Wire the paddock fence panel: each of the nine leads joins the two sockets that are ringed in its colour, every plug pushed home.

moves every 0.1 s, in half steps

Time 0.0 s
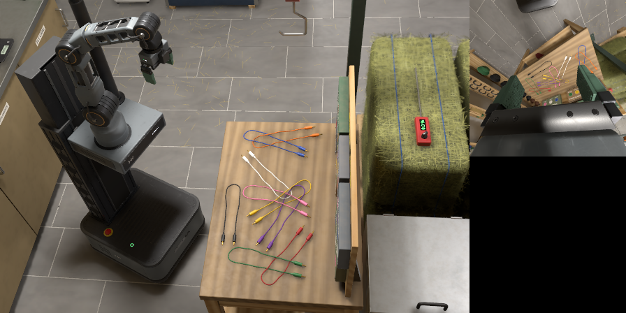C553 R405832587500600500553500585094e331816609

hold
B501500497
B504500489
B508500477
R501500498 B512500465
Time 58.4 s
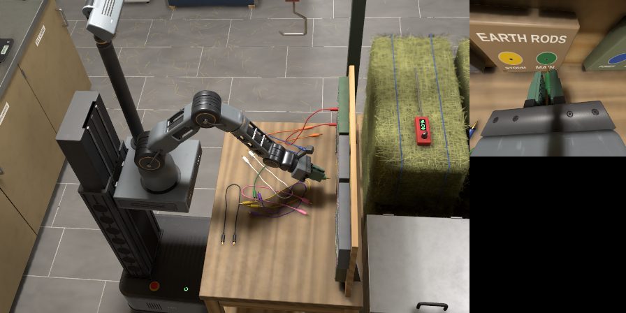C553 R542930536587544478489474404012e446842549

R518502498500500498500
R520502497
R516502498
R516500498
R516500498
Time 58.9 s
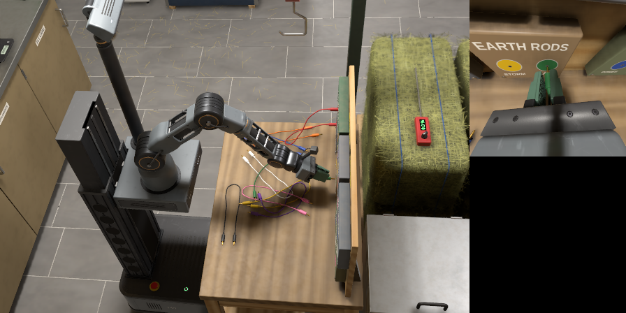C553 R546930535587543478489474404012e448844549

R514500499
R510498498
R506498499
hold
hold
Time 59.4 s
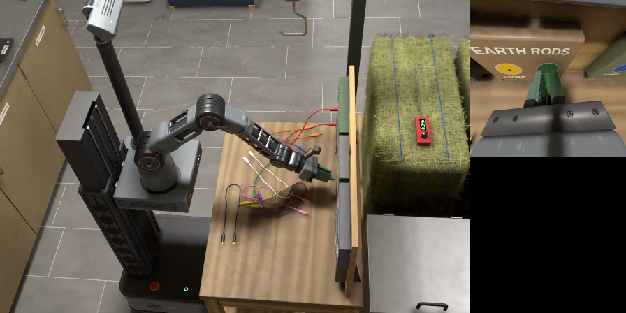C553 R548930535587544478489474404012e449845549

R514498499
R522498497
R530496497
R538496495501500494500
R538496495
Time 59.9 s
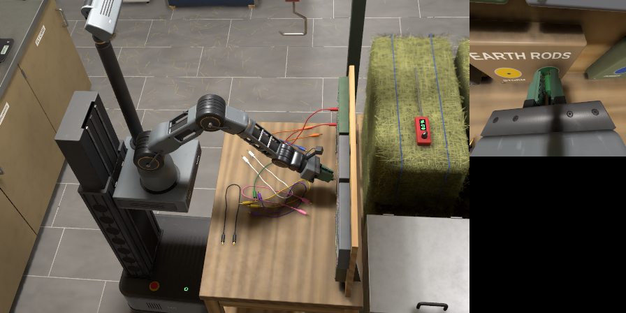C553 R550930535587545477488474404013e450847549

R528496498499498494500
R510494500
R496494501500498498500
R494494501
R494494501500500498500
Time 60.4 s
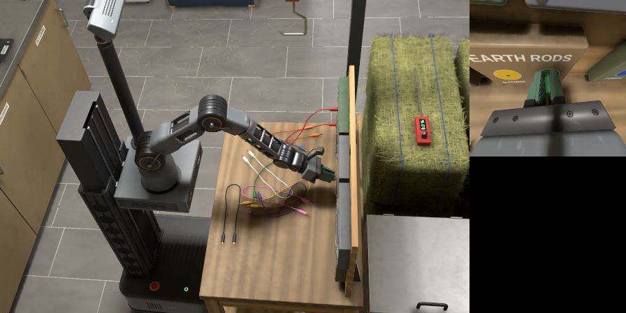C553 R551930535587544478489474404012e450847549

hold
R496494501
hold
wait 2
R496496501
R496496501500500500510
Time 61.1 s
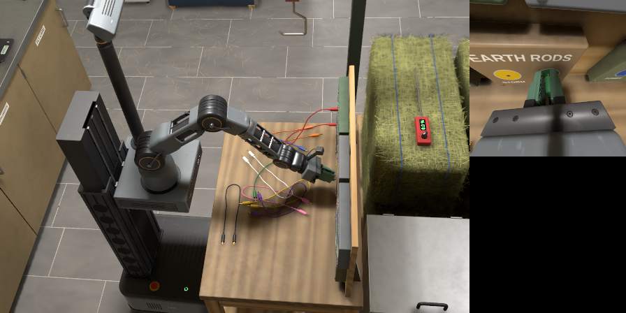C553 R551930535587544478489474404012e450847549

R496496501500500500506
hold
hold
R496500501
R484502500500502500500
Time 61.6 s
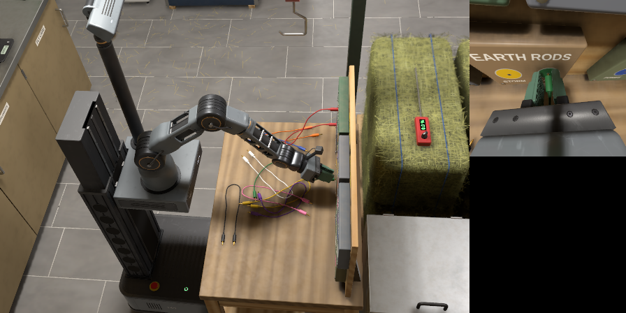C553 R550930535587544478489474404018e450846549

R471502500
R478502501
hold
R500500500
R500500502500500500482
hold
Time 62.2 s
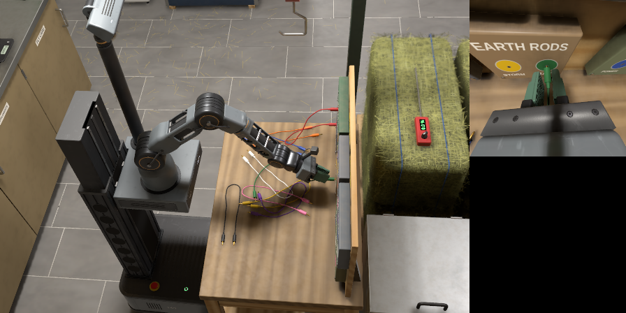C553 R546930535587543477488474404018e448844549

hold
hold
hold
hold
hold
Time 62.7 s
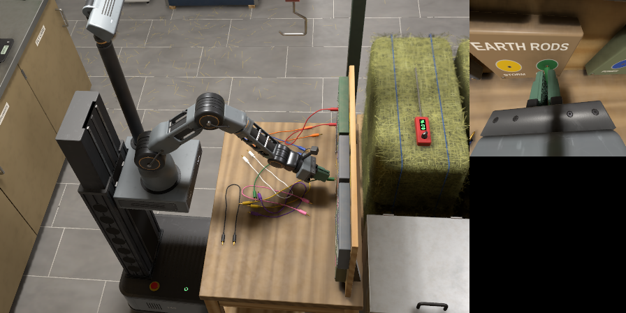C553 R546930535587543477488474404006e448844549

hold
R502500500
R508500500
R518500498
R532498497499500496500
R542498494
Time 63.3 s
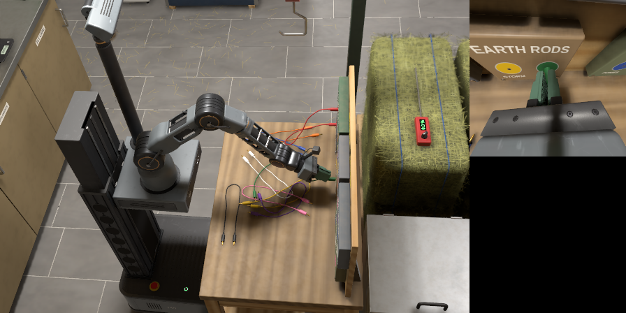C553 R548930535587544477488474404006e449845549

R540498495499498494500
R530498497
R514500499499500496500
R496500501
R494500499
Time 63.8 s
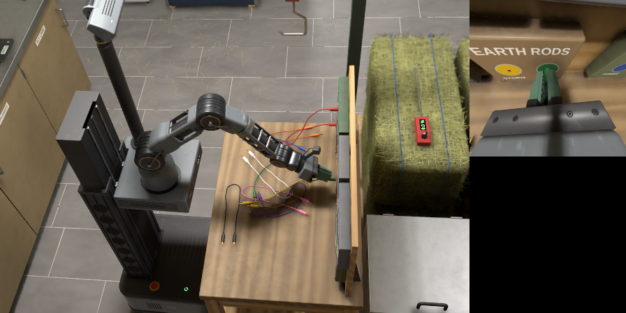C553 R548930535587543477488474404006e449845549

R494500499500500500500
hold
hold
R496500499500500502540
hold
hold
